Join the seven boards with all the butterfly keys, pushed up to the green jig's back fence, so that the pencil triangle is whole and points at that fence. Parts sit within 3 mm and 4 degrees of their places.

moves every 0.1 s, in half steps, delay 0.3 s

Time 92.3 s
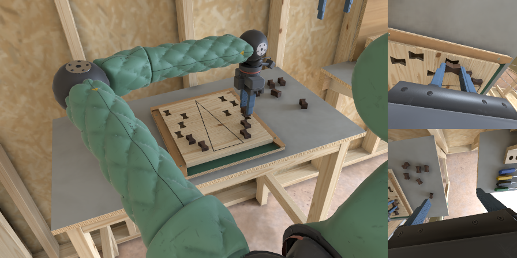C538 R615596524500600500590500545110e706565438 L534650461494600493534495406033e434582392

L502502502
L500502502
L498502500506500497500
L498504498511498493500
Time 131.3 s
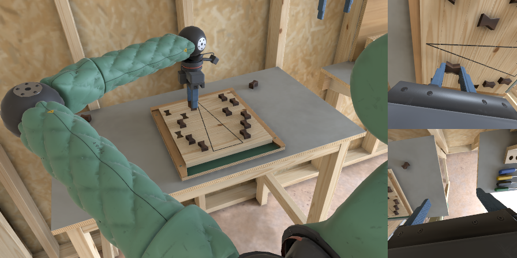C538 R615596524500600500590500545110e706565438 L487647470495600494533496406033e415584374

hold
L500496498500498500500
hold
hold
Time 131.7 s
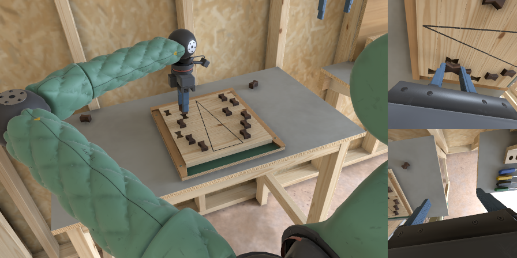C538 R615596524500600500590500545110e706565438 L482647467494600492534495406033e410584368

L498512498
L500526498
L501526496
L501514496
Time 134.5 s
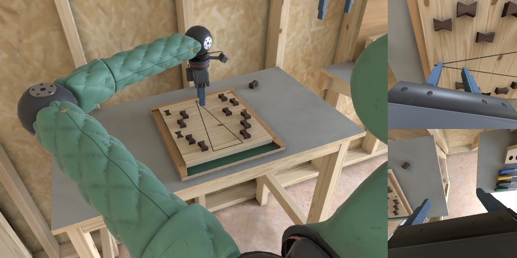C538 R616596524500600500590500545110e706565438 L500649482500600499507499400046e419587380

L600496583500548500500
L602496584500546500500
L602498584502546500500
L599500581502548498500
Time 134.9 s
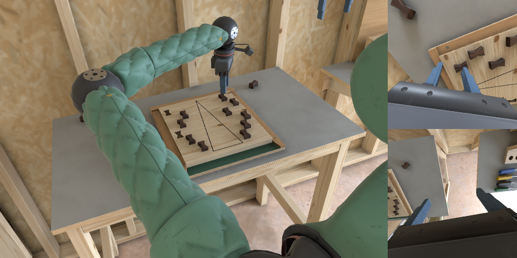C538 R615596524500600500590500545110e706565438 L518648497500600500476500403046e440589397

L591504576502544498500
L558518548502528500500
L526528519502514500500
L501520504
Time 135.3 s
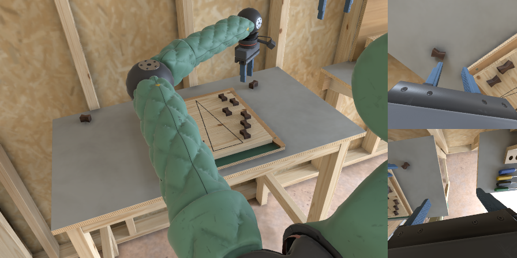C538 R615596524500600500590500545110e706565438 L543649518500600499441499419046e467592412

hold
L498498498
hold
hold
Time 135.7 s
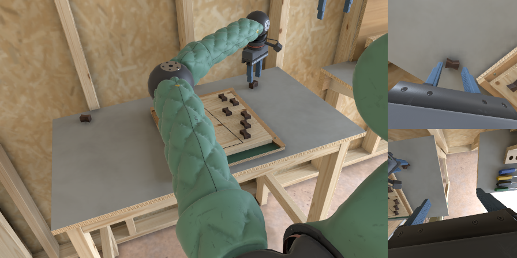C538 R615596524500600500590500545110e705565438 L549654523500600499433500426046e479596416

hold
L498506498502500500500
L499516496502502500500
L499522496
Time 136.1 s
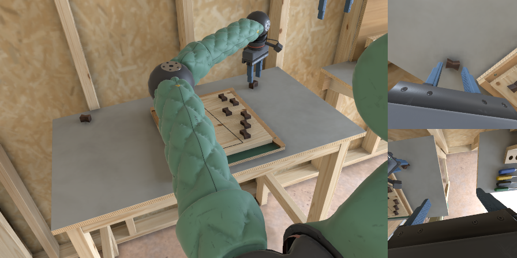C538 R616596524500600500590500544110e706565438 L550654523500600499433500426046e479596416

L498520498500500500460
L501510496500500500460
L501500496500500500460
L499496496500500500464
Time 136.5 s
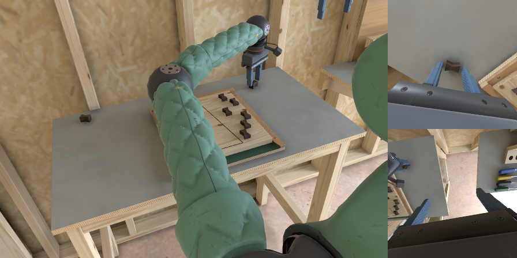C538 R615596524500600500590500545110e706565438 L549658523500600500433500426046e479598416

L499492496
L498476498
L495456495500498500500
L474436481502490500500
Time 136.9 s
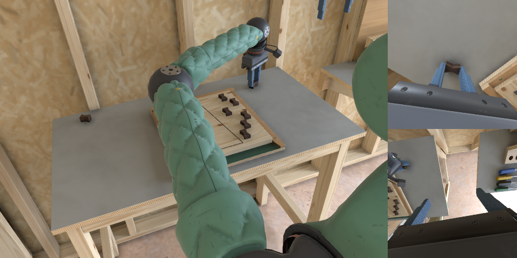C538 R615596524500600500590500545110e706565438 L549659523500600500433500426033e479599416

L448428465502480502500
L416450449500470502500e431470473
L397482436500462502500e410484462
L388498431500458502500e403502457
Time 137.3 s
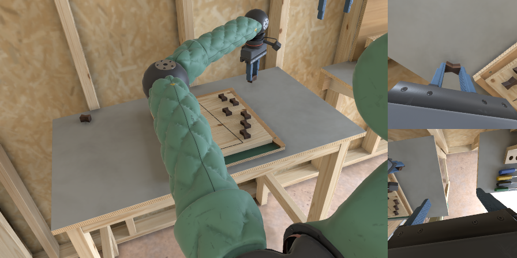C538 R615596524500600500590500545110e706565438 L546649521499600501437500423033e476594415

L390500431498458504500e411502454
L388500429498458504500
L390500429498458504500
L386500429498458504500
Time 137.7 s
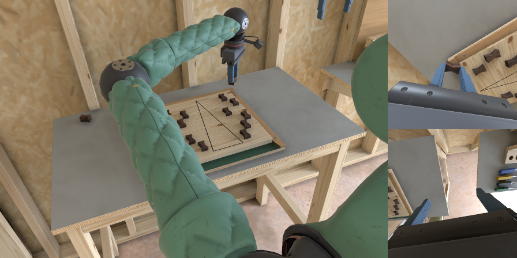C538 R615595524500600500590500545110e706565438 L524645508497600501461500408033e454588405

L386500429498458502500
L390500429498458502500
L390498429498458504500e433500437
L392498432496458503500e440496436
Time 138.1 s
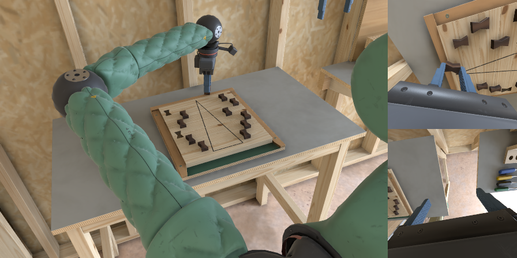C538 R615596524500600500590500545110e706565438 L500646493495600498491498400033e432586391

L399498435496462501500
L422500450498470502500
L450498467498480502500
L476498483
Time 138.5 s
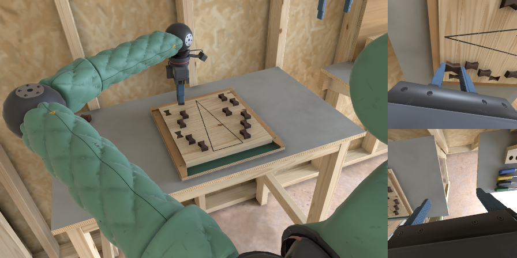C538 R615596524500600500590500545110e706565438 L476646479494600495523496403033e415585375

L493498493
hold
L498496498
hold
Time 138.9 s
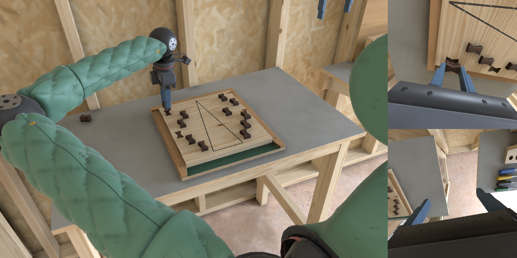C538 R615596524500600500590500545110e706565438 L467647473494600493535495406033e408585366

hold
L501510496
L501524496
L498524498
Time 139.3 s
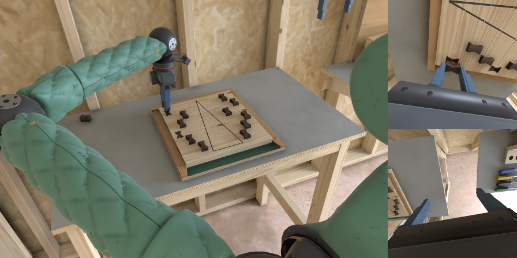C538 R615596524500600500590500545110e706565438 L466647473494600493534495406033e408585366

L498514498
L502504498
L506502499
L504502502
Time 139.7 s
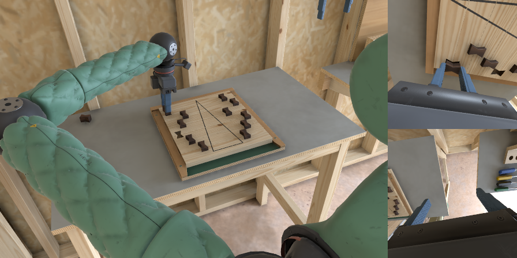C538 R615596524500600500590500545110e706565438 L466651473494600492534495406033e408587366

L499504504502500498500
L498504500507500495500
L496504498511500491500
L497508496511500491500
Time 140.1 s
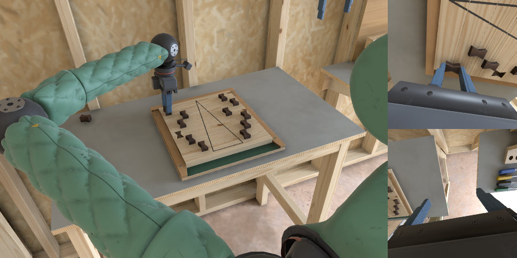C538 R615596524500600500590500545110e706565438 L467652473494600492534495406033e408587367

L499508496509500493500
hold
hold
hold
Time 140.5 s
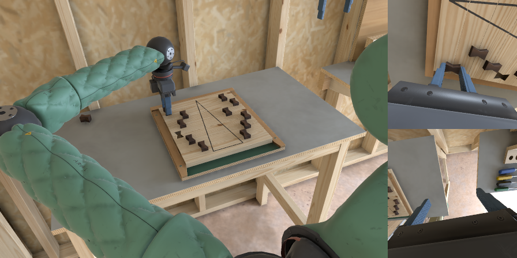C538 R615596524500600500590500545110e706565438 L467653473499600499534499406033e405590364

L498500498500500500510
L498498498
hold
L498494498
L499478496
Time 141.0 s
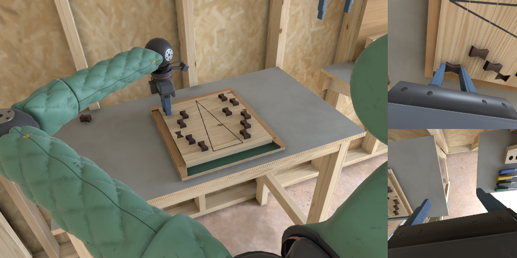C538 R615596524500600500590500545110e706565438 L467654473500600500534500406033e404591363

L492464497502496500500
L456470498505480495500
L415484499508462487503e474512464
L387494502508454485500e468518452
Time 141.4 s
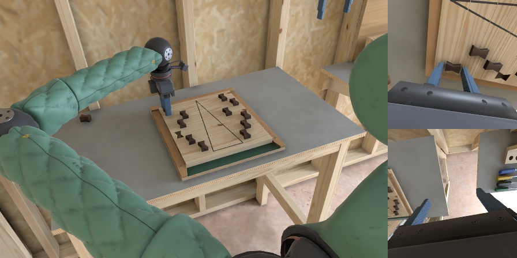C538 R615596524500600500590500545110e706565438 L466652473500600500534500406043e404590362

L381496503510450485500e470520452
L385498503512450485500
L387494504514452488500
L382496505515450490500
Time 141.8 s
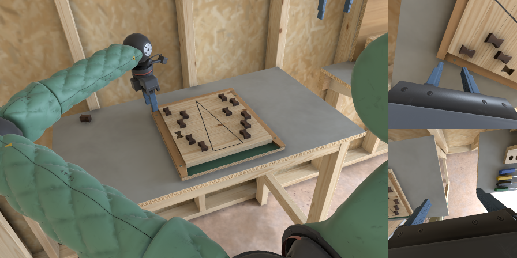C538 R615595524500600500590500545110e706565438 L451648474507600505555501417046e398591353

L382496505515450490500
L381496503517450492500
L381496503517452494500e486516468
L382500505517452496500e491512479
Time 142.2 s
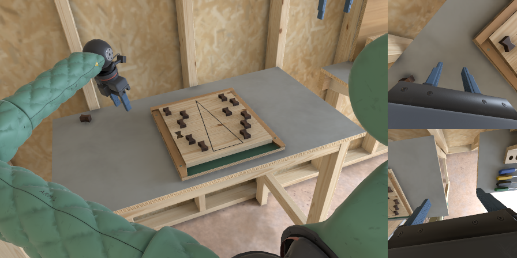C538 R615596524500600500590500545110e706566438 L426648476512598518582500443046e392595341

L393504504517456496500e492514481
L435518502512474500500
L474526499506490501500
L494522499
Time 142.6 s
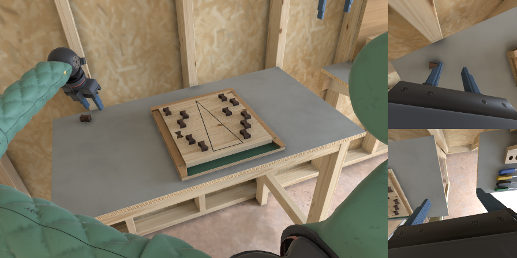C538 R615595524500600500590500545110e706565438 L400648477508594534597500477046e387597331

hold
hold
hold
hold
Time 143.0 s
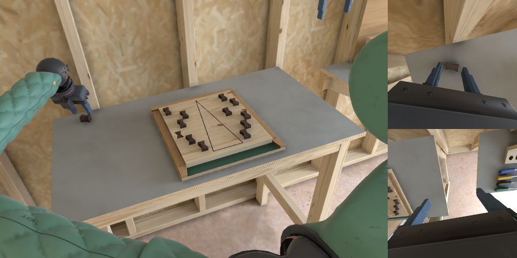C538 R615596524500600500590500545110e706565438 L391653478504592539599500489046e386600329

hold
L502508498500498500500
L502518498
L500522498500498500500
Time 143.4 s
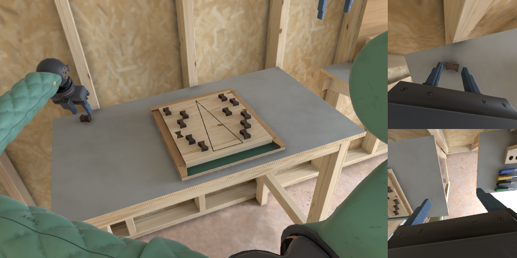C538 R615596524500600500590500545110e706565438 L391653478504592539599500489046e386600328

L500520498500498500460
L501512496500500500460
L501502496500500500460
L499498496500500500467
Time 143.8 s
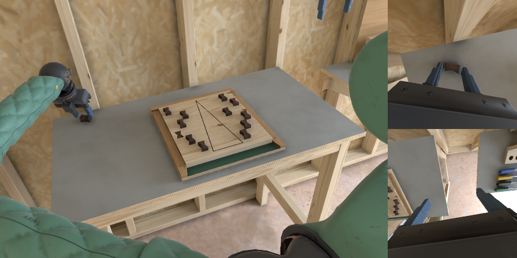C538 R615596524500600500590500545110e706565438 L391657478503592539600500490046e386601329

L500494498
L500478498
L504458497500502500500
L524438487498510500500
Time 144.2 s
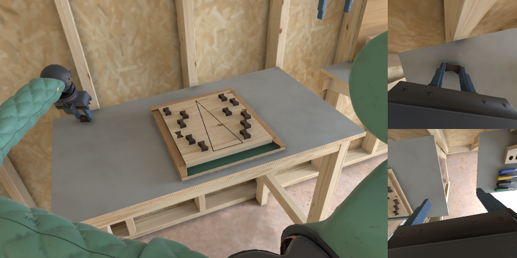C538 R615596524500600500590500545110e706565438 L391658478503592539600500490033e386602329

L551428476498518500500
L583450464498530498500e500486498
L609482453496540498500e499496494
L619498451496544498500e499508496
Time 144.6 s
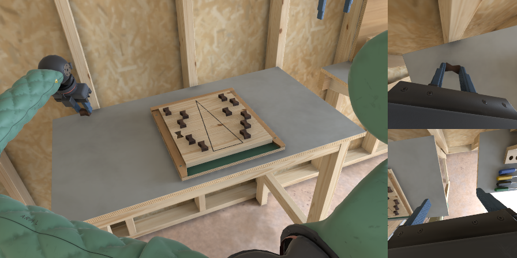C538 R615596524500600500590500545110e706565438 L393651477505592538599500487033e386599328

L621502451496544498500e500510502
L619504449496544499500e501508506
L619500449496546499500e504504515
L619500449494544499500
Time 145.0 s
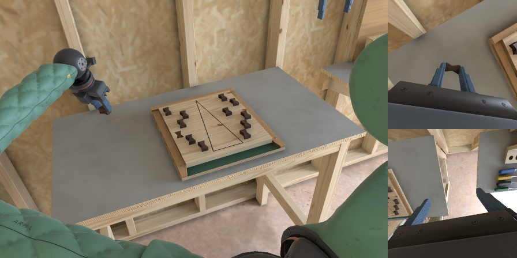C538 R615596524500600500590500545110e706565438 L418644467516593533591499458033e385597324

L619500449494544499500
L619500449496544499500
L617502448496544499500
L613502450496544499500e515502544
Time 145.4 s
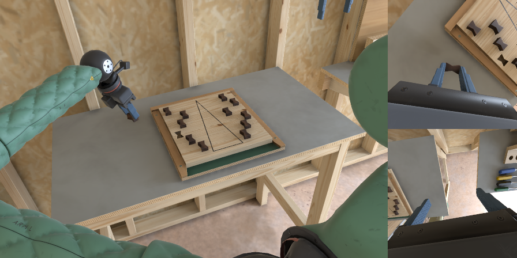C538 R615596524500600500590500545110e706566438 L444645456525594523572498431033e385597324

L605500453496540499500e516498546
L581498462498530500500
L554500473498520500500
L526498487498510500500
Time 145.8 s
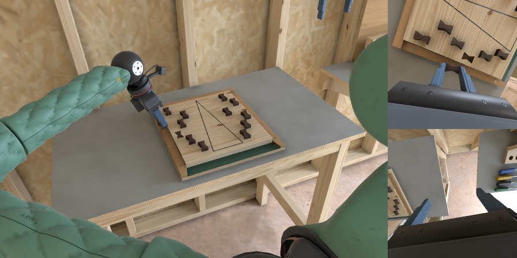C538 R615596524500600500590500545110e706566438 L468646446530595512547496412033e387597329

hold
L498496498
hold
L499500496
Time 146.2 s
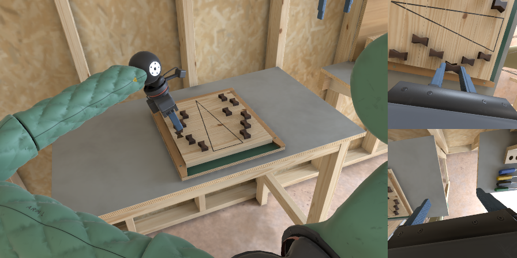C538 R615596524500600500590500545110e706565438 L478646441531595506535495406033e388597334

L500512498
L500524498
L498522498
L498514498
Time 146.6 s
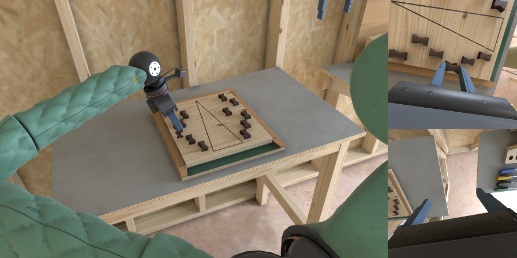C538 R615596524500600500590500545110e706565438 L478646441531595506535495406033e388597334

L502506498
L506500499
L504502502
L499502504502500498500
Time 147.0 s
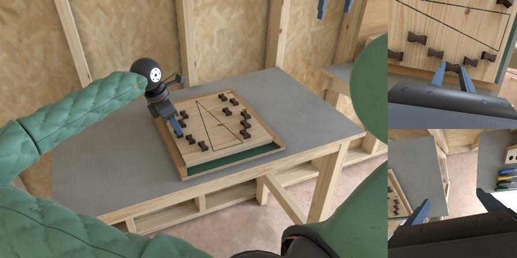C538 R615596524500600500590500545110e706565438 L478651441531595507535495406033e388599334

L498504500507500495500
L498506498511500491500
L499510496511500491500
L499508496509500493500
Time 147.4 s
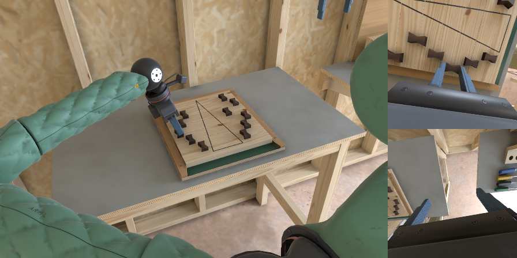C538 R615596524500600500590500545110e706565438 L479651442531595507535495406033e388599335

L499504496
hold
hold
hold
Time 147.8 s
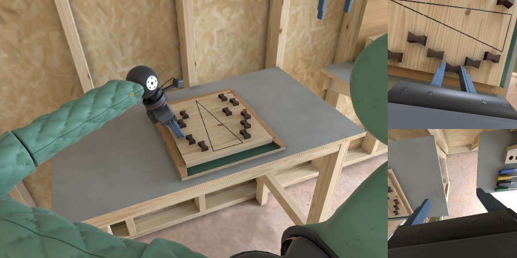C538 R615596524500600500590500545110e706565438 L478653442537592514535500406033e387603330

L500498498500500500510
hold
L498496498
L498492498500500502500
L497476496497500510500
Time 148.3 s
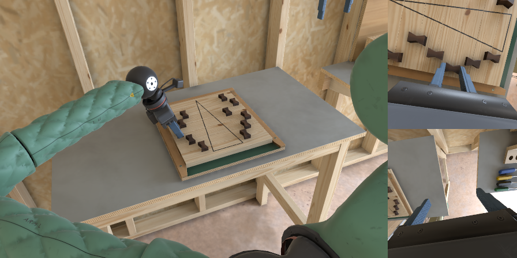C538 R615596524500600500590500545110e706565438 L478653442537592514535500406033e386603330

L497454494493500521500e516452534
L496422483488500535500e524418545
L498396471483500542500
L506390450485500538500
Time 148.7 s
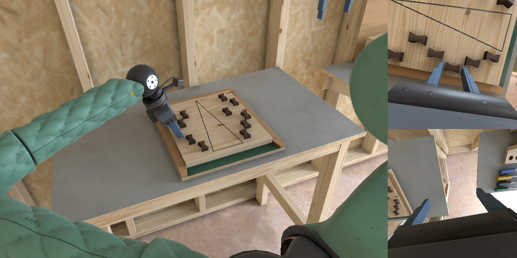C538 R615596524500600500590500545110e706565438 L478651441534593513535500406043e387602331

L514400435488500529500
L514428439494500515500
L512456455497500506500e506472497
L505480474
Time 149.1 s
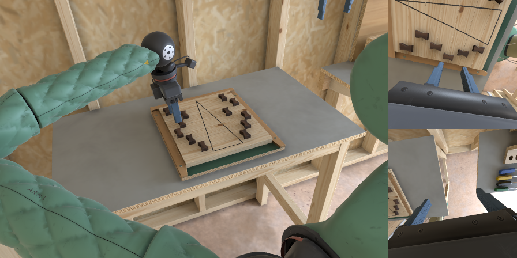C538 R615596524500600500590500545110e706565438 L478635438511599504535500406043e392582338

hold
hold
hold
hold
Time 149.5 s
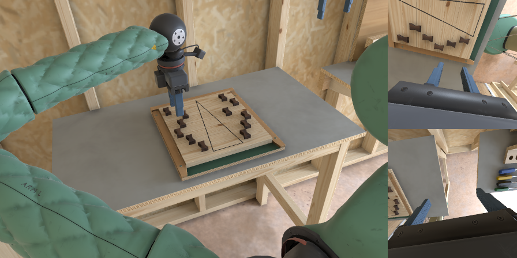C538 R615595524500600500590500545110e706565438 L481622426500600501535500406043e393575335

hold
hold
hold
hold
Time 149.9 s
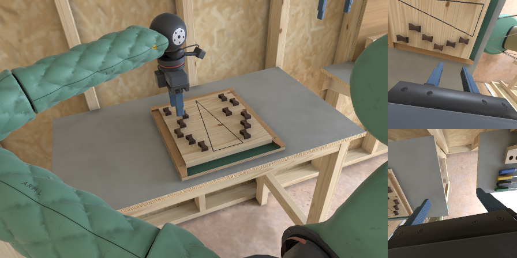C538 R615596524500600500590500545110e706565438 L481622427500600500535500406043e393575335

hold
hold
hold
hold
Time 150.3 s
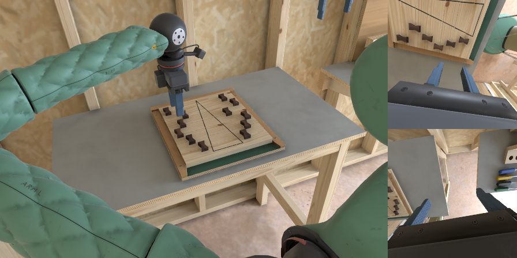C538 R615596524500600500590500545110e706565438 L481622427500600500535500406043e393575335

hold
hold
hold
hold
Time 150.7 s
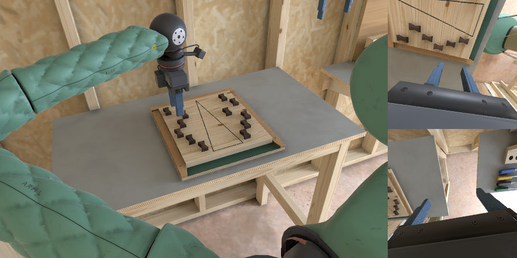C538 R615596524500600500590500545110e706565438 L481622427500600500535500406043e393575335

done
